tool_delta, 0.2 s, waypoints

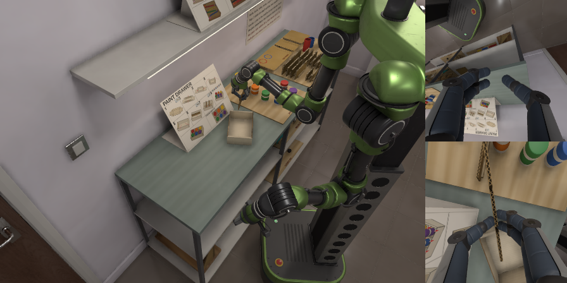R 141 1078 1331, 17 96 20, 94 -10 -31, 0, tips 0 -9 144, 12 7 146, -12 7 146. L 102 986 534, -12 93 36, -90 5 -43, 20, tips 0 19 145, 12 -18 147, -12 -18 147. Base. Camera 2062, -1 74 68, 100 2 0

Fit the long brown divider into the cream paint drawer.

R431519485502500489500t500512494i500489495m500490495 L500500500500500500501t500501500i500500501m500500500 B500500500
